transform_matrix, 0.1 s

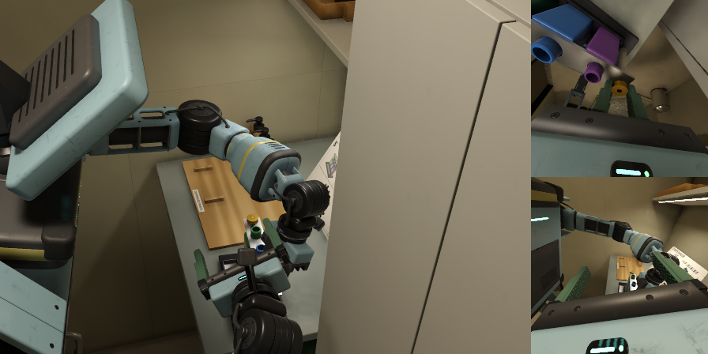R 370 -91 410, -8 99 -7, 94 10 34, 110. L 465 54 146, -32 -13 -94, 36 -93 1, 26. Base. Camera 282 -795 1081, 15 78 -60, 98 -17 2
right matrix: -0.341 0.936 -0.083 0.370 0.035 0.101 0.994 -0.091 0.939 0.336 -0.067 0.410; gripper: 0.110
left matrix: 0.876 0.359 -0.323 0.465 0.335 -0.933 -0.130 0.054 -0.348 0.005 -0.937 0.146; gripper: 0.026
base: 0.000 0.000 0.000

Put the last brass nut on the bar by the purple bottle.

right matrix: -0.340 0.937 -0.083 0.370 0.035 0.101 0.994 -0.091 0.940 0.336 -0.068 0.410
left matrix: 0.876 0.360 -0.323 0.463 0.336 -0.933 -0.128 0.051 -0.347 0.003 -0.938 0.145; gripper: 0.000
